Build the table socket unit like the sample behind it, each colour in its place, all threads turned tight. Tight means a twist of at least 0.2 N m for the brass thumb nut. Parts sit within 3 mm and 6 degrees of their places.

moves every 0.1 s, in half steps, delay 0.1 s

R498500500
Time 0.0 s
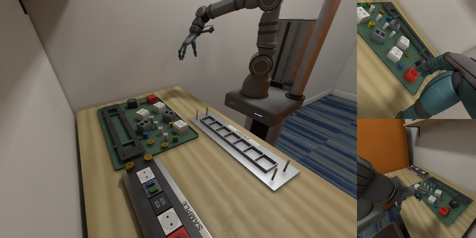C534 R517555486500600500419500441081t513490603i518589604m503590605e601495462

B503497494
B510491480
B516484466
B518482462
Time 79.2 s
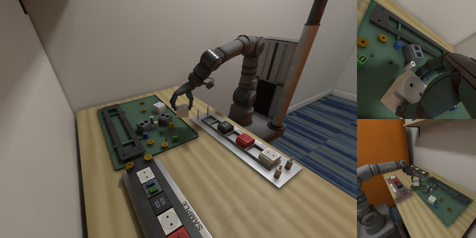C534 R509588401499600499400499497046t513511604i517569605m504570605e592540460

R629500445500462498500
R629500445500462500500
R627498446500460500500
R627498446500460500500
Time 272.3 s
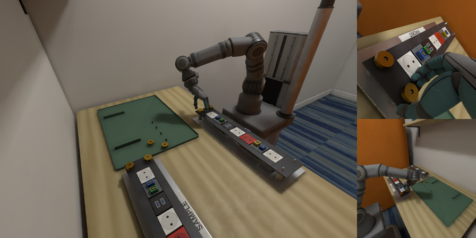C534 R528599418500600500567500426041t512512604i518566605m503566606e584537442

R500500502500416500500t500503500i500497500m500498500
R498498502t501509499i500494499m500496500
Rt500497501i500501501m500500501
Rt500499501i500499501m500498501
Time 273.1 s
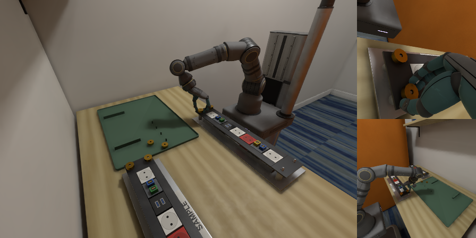C534 R528599418500600500594500465024t513521604i518557605m503557605e578541441

Rt500498500i500499499m500495500
Rm500494500
Rt501511497i499491497m500497498
Rt502522493i499484495m501494496
Rt503529489i499480493m501491495
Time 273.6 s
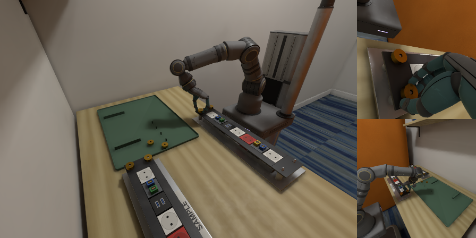C534 R528599418500600500593500464018t513523604i518554605m504552605e577541442

Rt502523492i499483494m500492497
hold
R498498502500506500500t502523492
R498500500500536500500t503524491i500482493
R498500500500574500500
R498500500500604500500t504525490i500481493
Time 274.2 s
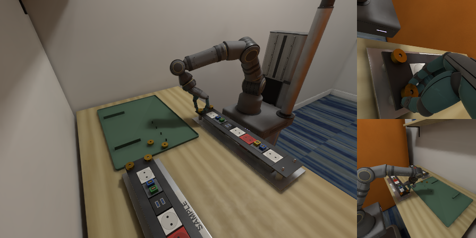C534 R528599418500600500592500460017t512524604i517554605m503552605e578540442

R498498500498618500500t505527489i499480492m501491496
R498498502498622500500i498480492
R500500502498624500500
R498500502500624498500
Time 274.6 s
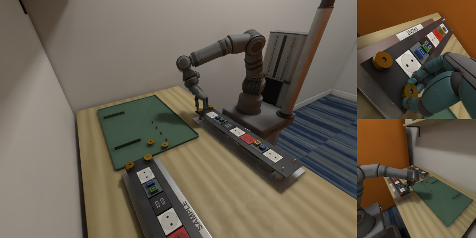C534 R528599418499600500554500416016t510524604i519553605m503552605e586533450

R498500502500626498500
R498500502500626498500
R498500502498620500500t510527489
R496500503498588502500
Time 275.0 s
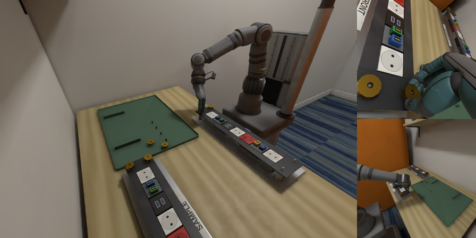C534 R529599418501600501480501402016t505525603i516553605m503554605e601526471

Rt515527489
R494498503498522502500
hold
Rt518527489
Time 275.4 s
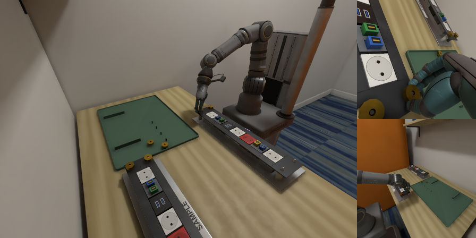C534 R529599417500600499453500411016t504525603i517553605m503554605e603527476

hold
Rt515521493i500485495m500491497
Rt505508499i500495499m500497499
Rt499500500i499500500m500501500
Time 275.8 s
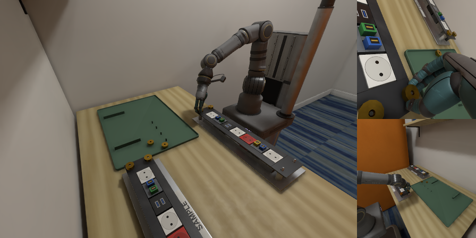C534 R528599418500600499452499412016t505525603i517553605m503554605e604527476

Rt499499500i499501500m501502500
Rt500498500i499501500m500502500
Rt500498500i499501500m500502500
Rt502494500i500504499m500505500
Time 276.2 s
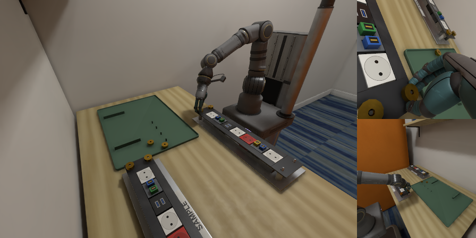C534 R528599418500600499452499412022t504522603i517557606m503557606e604527476

Rt505491501i500510499m500508500
Rt507493501i501510499
Rt506496501i501505500
Ri501500500
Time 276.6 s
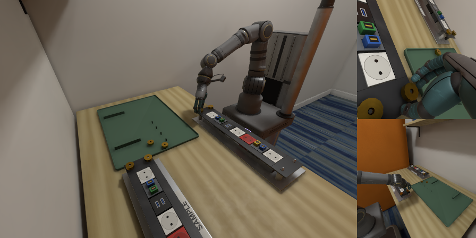C534 R528599418500600499452499412037t509515604i517566605m503564606e604527476

Rt502499500
hold
Rt501500500
R500498500t501500500
hold
R498492500
R498468500
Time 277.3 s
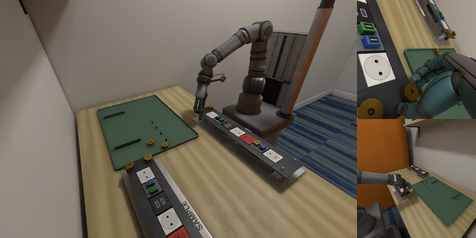C534 R528599418500600499452499412038t512514605i518565605m503565606e604527477

R498444500
R498446502
hold
hold
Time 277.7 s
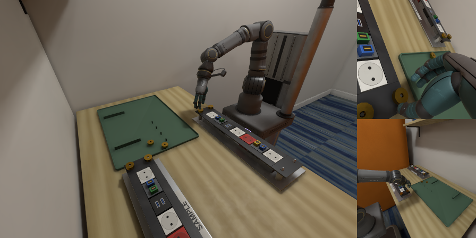C534 R528591418500600499452499412038t512514605i518565605m503565606e605527479

hold
hold
hold
B502504500
B508514500
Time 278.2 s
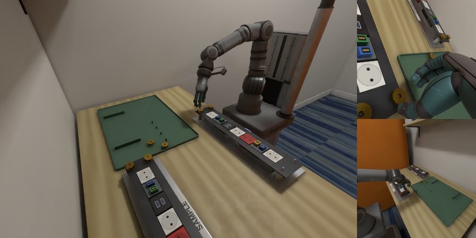C534 R528591418500600499452499412038t512514605i518565605m503565606e605527479

R499500496 B515528499
B522539499
B525544499
B524543499
